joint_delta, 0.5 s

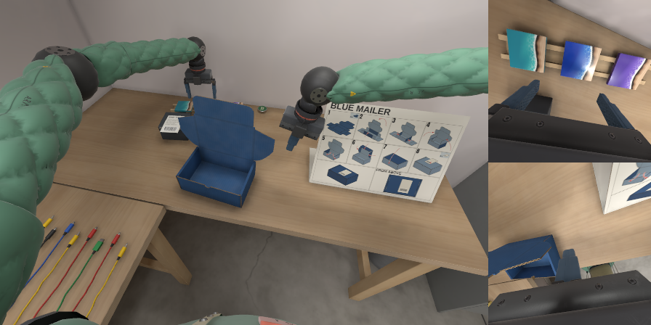R joints 104 48 -112 126 -90 65 -85, 627 -126 193, 4 16 -99, -31 -94 -17, 0. L joints 89 23 -106 50 100 -78 24, 1044 233 109, -3 0 -100, -5 -100 0, 110. Torso joints 760. Base. Head 2 48. Camera 146 2 656, 66 2 -75, 3 -100 0

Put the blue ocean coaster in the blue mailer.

R500500500501499500501500 L478433506375505506457500 B500500500 E501500
